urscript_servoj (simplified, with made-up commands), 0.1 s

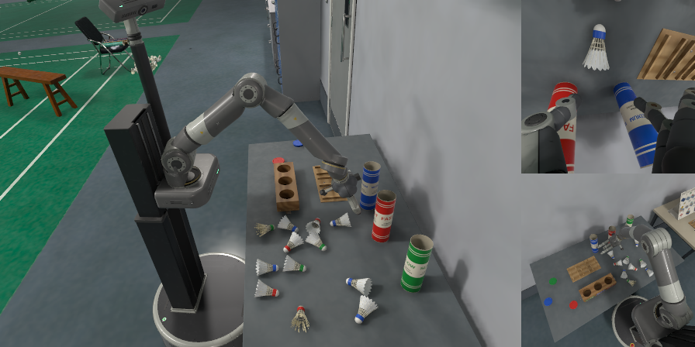R joints -8 46 -13 94 -113 -39 40, 733 74 143, 31 32 -90, -28 93 23, 92, tips 0 -59 176, 30 123 158, 0 56 178, -30 124 157. Torso joints 777. Base. Camera 580 -1068 1133, -16 79 -59, 99 12 -9
servoj([-0.1427, 0.8062, -0.2252, 1.6472, -1.9764, -0.6800, 0.7001])
rq_move(102)
set_thumb([0.000, -0.059, 0.176])
set_index([0.030, 0.123, 0.158])
set_middle([0.000, 0.056, 0.178])
set_ring([-0.030, 0.124, 0.157])
set_torso([0.777])
set_base([0.000, 0.000, 0.0000])

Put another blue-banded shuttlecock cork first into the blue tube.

servoj([-0.2070, 0.9005, -0.3171, 1.5403, -2.0695, -0.8152, 0.9518])
rq_move(101)
set_index([0.030, 0.124, 0.157])
set_middle([0.000, 0.057, 0.178])
